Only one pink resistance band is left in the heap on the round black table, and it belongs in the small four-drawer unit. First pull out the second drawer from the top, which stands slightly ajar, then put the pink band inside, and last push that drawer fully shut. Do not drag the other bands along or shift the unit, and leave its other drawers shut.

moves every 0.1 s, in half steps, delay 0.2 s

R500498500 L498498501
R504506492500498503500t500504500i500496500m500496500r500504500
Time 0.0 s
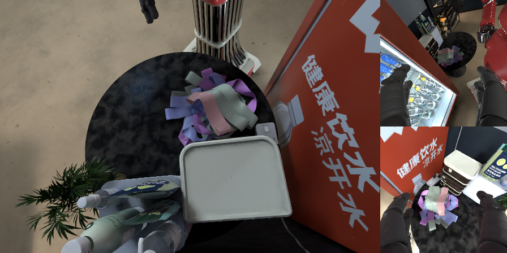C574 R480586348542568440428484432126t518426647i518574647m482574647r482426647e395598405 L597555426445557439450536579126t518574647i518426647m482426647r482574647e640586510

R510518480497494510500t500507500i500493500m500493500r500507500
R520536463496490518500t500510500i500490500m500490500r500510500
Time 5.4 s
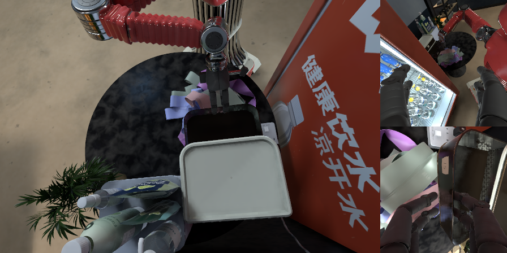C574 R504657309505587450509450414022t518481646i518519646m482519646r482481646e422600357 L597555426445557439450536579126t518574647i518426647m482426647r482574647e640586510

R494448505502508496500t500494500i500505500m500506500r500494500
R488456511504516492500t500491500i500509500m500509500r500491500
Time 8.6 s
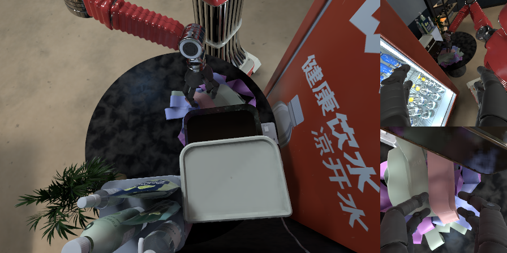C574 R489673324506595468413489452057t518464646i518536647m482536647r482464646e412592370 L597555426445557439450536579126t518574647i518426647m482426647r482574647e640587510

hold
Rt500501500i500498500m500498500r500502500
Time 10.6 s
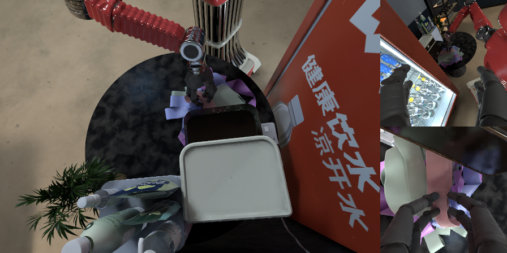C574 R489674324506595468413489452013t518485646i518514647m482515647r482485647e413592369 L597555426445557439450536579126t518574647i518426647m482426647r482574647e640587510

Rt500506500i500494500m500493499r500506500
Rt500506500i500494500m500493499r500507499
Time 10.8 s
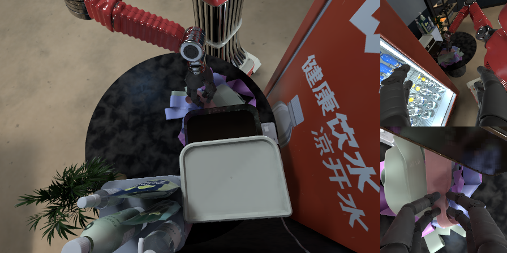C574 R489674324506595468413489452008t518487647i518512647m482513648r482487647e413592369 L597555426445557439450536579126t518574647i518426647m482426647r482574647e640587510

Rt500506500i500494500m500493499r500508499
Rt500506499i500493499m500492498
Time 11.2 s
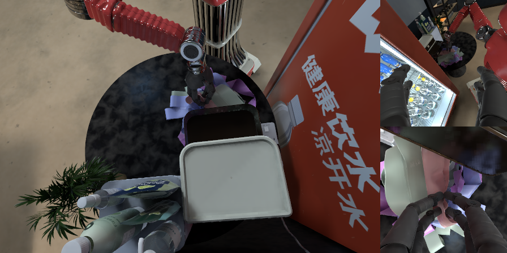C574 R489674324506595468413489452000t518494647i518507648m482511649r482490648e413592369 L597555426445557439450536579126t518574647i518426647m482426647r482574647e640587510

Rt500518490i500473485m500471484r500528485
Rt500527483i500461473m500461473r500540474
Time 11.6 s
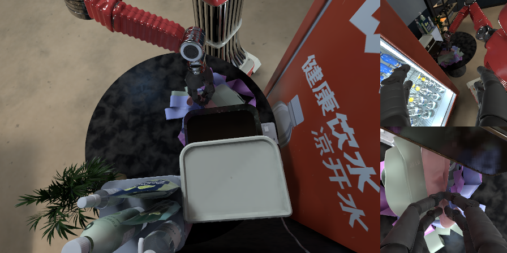C574 R489674324506595468413489452000t519496646i518505647m482507648r482491647e413592369 L597555426445557439450536579126t518574647i518426647m482426647r482574647e640587510

hold
hold
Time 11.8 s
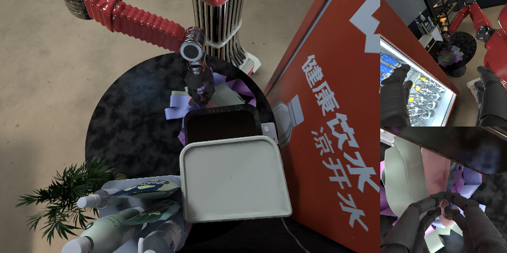C574 R489674324506595468413489452000t519497646i518505647m482507648r482492647e413592369 L597555426445557439450536579126t518574647i518426647m482426647r482574647e640587510

hold
Ri500460470
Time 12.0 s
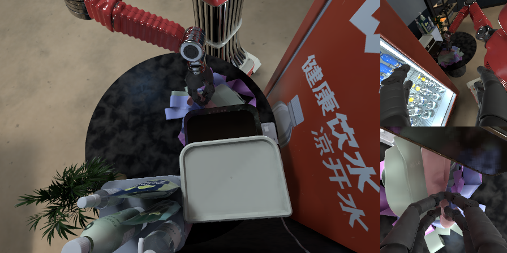C574 R489674324506595468413489452000t519497646i518506647m482507648r482492647e413592369 L597555426445557439450536579126t518574647i518426647m482426647r482574647e640587510

hold
hold
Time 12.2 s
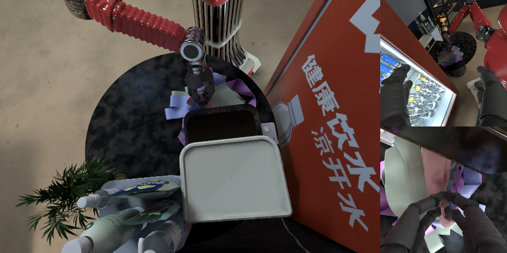C574 R489674324506595468413489452000t519497646i518506648m482507648r482492647e413592369 L597555426445557439450536579126t518574647i518426647m482426647r482574647e640587510

hold
R499476508
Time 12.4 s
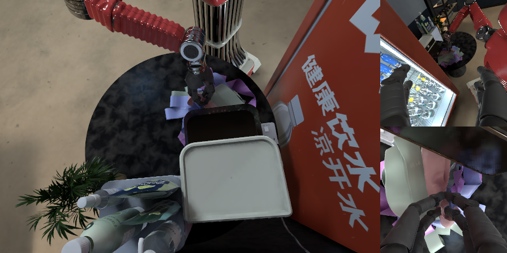C574 R489674324506595468413489452000t519497646i518506648m482507648r482492647e413592369 L597555426445557439450536579126t518574647i518426647m482426647r482574647e640587510

R498454514
R497440517
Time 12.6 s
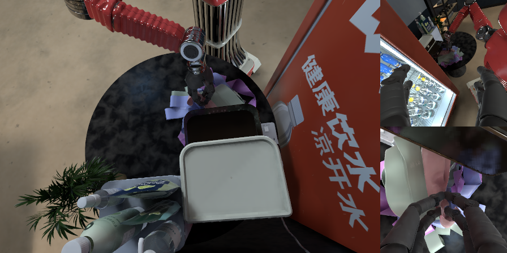C574 R489674324506595468413489452000t519497646i518506648m482507648r482492647e413592369 L597555426445557439450536579126t518574647i518426647m482426647r482574647e640587510

R497436517500498500500
R501430512500490503500
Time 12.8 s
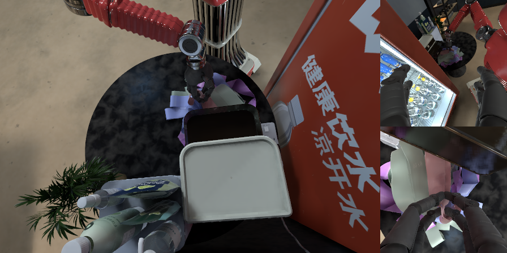C574 R489668326506594468413489452000t519497646i518506648m482507648r482492647e412591371 L597555426445557439450536579126t518574647i518426647m482426647r482574647e640587510

R504424505499482508500
R508422497498474511500
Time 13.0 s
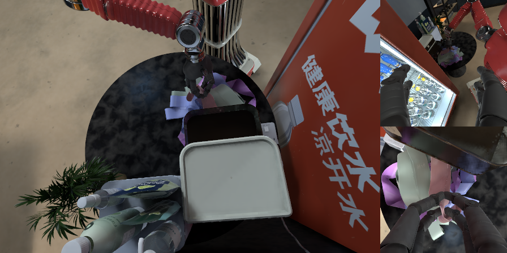C574 R489662327506594468414489451000t519497646i518506648m482507648r482492647e410589374 L597555426445557439450536579126t518574647i518426647m482426647r482574647e640587510

R510422490497466512500e506506488
R511420487498464514500e507512480
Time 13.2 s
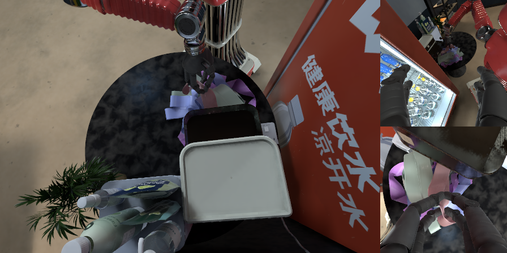C574 R490653327505594467418485444000t519497646i518506648m482507648r482492647e410588375 L597555426445557439450536579126t518574647i518426647m482426647r482574647e640587510

R511420487498464514500
R512422489496464515500
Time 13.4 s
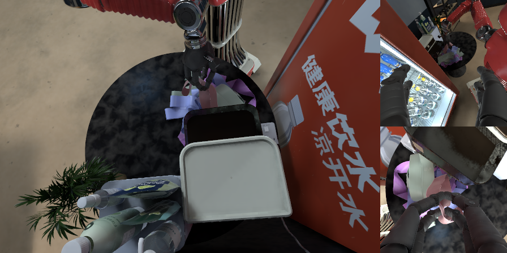C574 R491645326505594467427481434000t519497646i518506648m482507648r482492647e410588374 L597555426445557439450536579126t518574647i518426647m482426647r482574647e640586510

R513422488495464514500
R514426482495464514500
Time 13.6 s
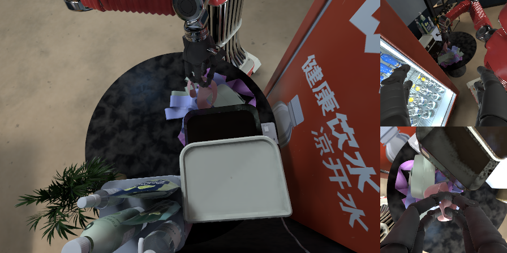C574 R492637325505594467437477425000t519497646i518506648m482507648r482492647e412590371 L597555426445557439450536579126t518574647i518426647m482426647r482574647e640586510

R515434477498464514500e530504463
R522446469496464515500e533476473
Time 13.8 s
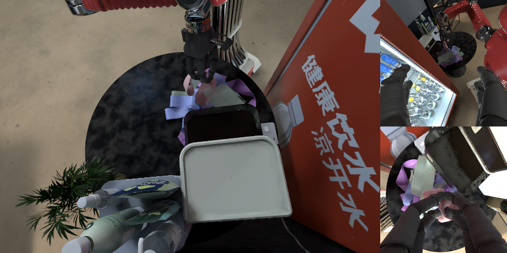C574 R494629323505594466449473418000t519497646i518506648m482507648r482492647e414591368 L597555426445557439450536579126t518574647i518426647m482426647r482574647e640586510

R529456461496464515500e535450487
R536468454495464514500e539450486
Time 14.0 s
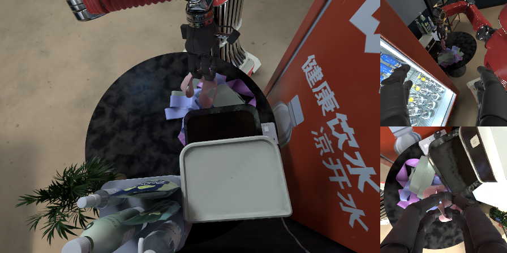C574 R495622320504594466462470412000t519497646i518506648m482507648r482492647e417591364 L597555426445557439450536579126t518574647i518426647m482426647r482574647e640586510

R540476446495462514500
R539482442495464514500
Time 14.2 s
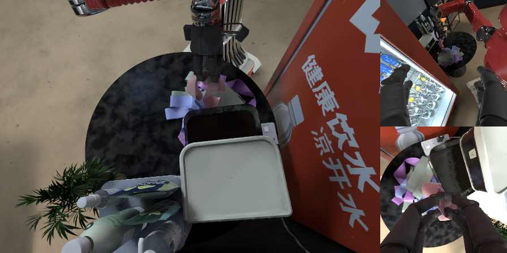C574 R499618316503594465476467409000t519497646i518506648m482507648r482492647e421586362 L597555426445557439450536578126t518574647i518426647m482426647r482574647e640586510

R537484446496466511500
R529486459496474508500
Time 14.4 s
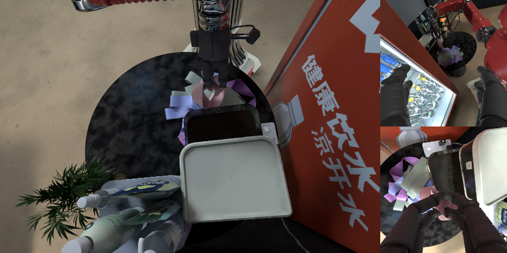C574 R503616310503593464490465407000t519497646i518506648m482507647r482492647e426582360 L597555426445557439450536579126t518574647i518426647m482426647r482574647e640586510

R519490471496482505500
R508494484497490502500
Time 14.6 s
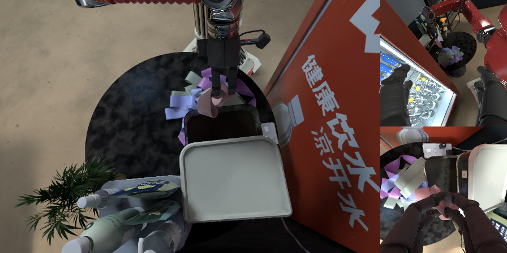C574 R507615304503593464503464407000t519497646i518506648m482507647r482492647e431577359 L597555426445557439450536579126t518574647i518426647m482426647r482574647e640586510

hold
hold
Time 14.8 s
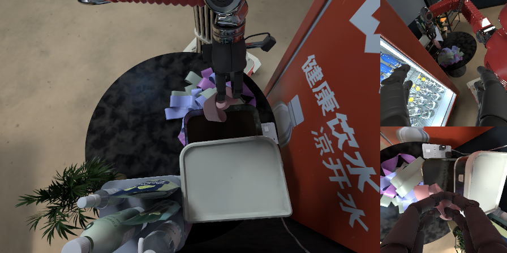C574 R509614302504593463508463407000t519497646i518506648m482507647r482492647e433575358 L597555426445557439450536579126t518574647i518426647m482426647r482574647e640586510

hold
hold
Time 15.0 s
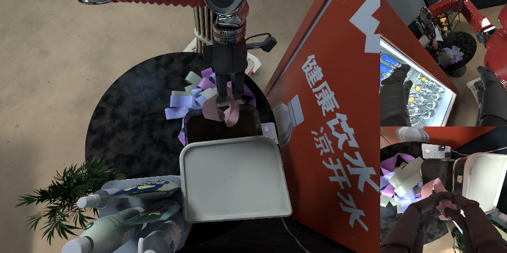C574 R509614301504593463509463408000t519497646i518506648m482507647r482492647e434575358 L597555426445557439450536579126t518574647i518426647m482426647r482574647e640586510

hold
hold
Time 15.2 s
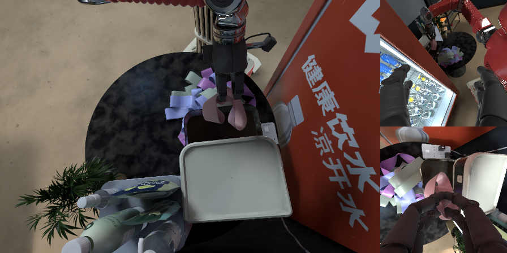C574 R509614301504593463509463408000t519497646i518506648m482507647r482492647e434575358 L597555426445557439450536579126t518574647i518426647m482426647r482574647e640586510

hold
hold
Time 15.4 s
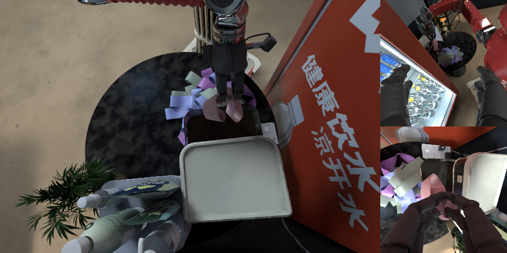C574 R509614301504593463509462408000t519497646i518506648m482507647r482492647e434575358 L597555426445557439450536579126t518574647i518426647m482426647r482574647e640586510

hold
hold
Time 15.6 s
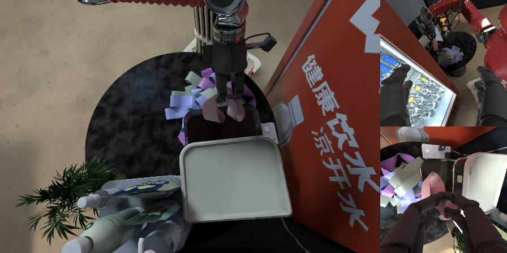C574 R509614301504593463509462408000t519497646i518506648m482507647r482492647e434575358 L597555426445557439450536579126t518574647i518426647m482426647r482574647e640586510

hold
hold
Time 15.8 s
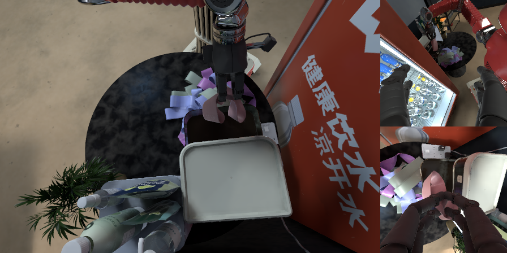C574 R509614301504593463509462408000t519497646i518506648m482507647r482492647e434575358 L597555426445557439450536579126t518574647i518426647m482426647r482574647e640586510

hold
hold
